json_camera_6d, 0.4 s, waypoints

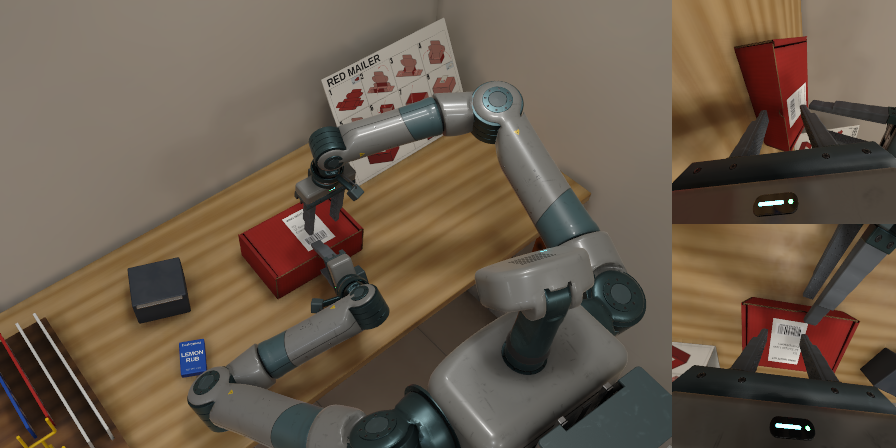R -33 -6 1656, -7 56 82, -80 46 -38, 60. L -31 79 1642, -36 -32 88, -29 -85 -43, 60. Base. Camera 1413, 0 -64 -77
{"right": {"position": [-0.033, -0.006, 1.656], "rotation": [0.591, 0.689, -0.419, -0.803, 0.457, -0.382], "gripper": 0.060}, "left": {"position": [-0.031, 0.079, 1.642], "rotation": [-0.887, 0.411, -0.210, -0.292, -0.852, -0.435], "gripper": 0.060}, "base": [0.000, 0.000, 0.000]}

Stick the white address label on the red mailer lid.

{"right": {"position": [0.013, -0.070, 1.635], "rotation": [0.591, 0.701, -0.399, -0.803, 0.460, -0.380], "gripper": 0.060}, "left": {"position": [-0.087, 0.087, 1.577], "rotation": [-0.927, 0.368, 0.074, -0.373, -0.883, -0.284], "gripper": 0.060}, "base": [0.000, 0.000, 0.000]}
